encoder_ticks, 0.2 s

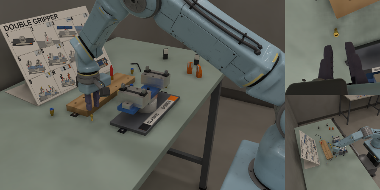R joints -11 53 -26 86 14 55 -30, 644 -49 62, -1 0 -100, -19 -98 0, 20. Torso joints 575. Base. Camera 94 651 549, 41 -79 -45, -88 -47 2
1924,2657,1749,3031,2212,2676,1709,20,575,0,0,2048

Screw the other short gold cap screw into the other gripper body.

1927,2666,1756,3037,2223,2655,1708,20,575,0,0,2048
